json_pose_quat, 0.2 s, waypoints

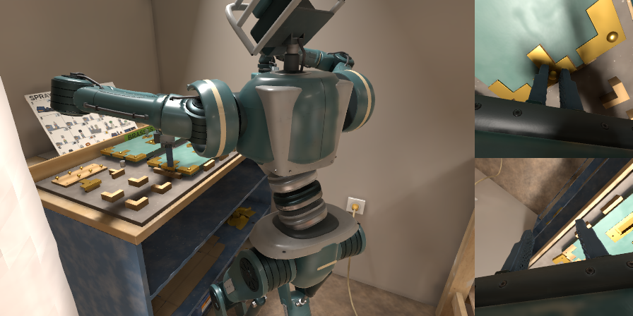R 359 -138 228, 0 0 -100, 0 100 0, 60. L 371 247 61, 0 0 -100, -97 23 0, 17. Base. Camera -559 440 461, 83 -41 -39, -44 -90 -1
{"right": {"position": [0.359, -0.138, 0.228], "rotation": [0.001, 0.001, -1.000, 0.002], "gripper": 0.060}, "left": {"position": [0.371, 0.247, 0.061], "rotation": [0.001, -0.619, 0.786, 0.002], "gripper": 0.017}, "base": [0.000, 0.000, 0.000]}

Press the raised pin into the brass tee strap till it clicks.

{"right": {"position": [0.359, -0.139, 0.228]}, "left": {"rotation": [0.001, -0.619, 0.786, 0.001], "gripper": 0.026}}
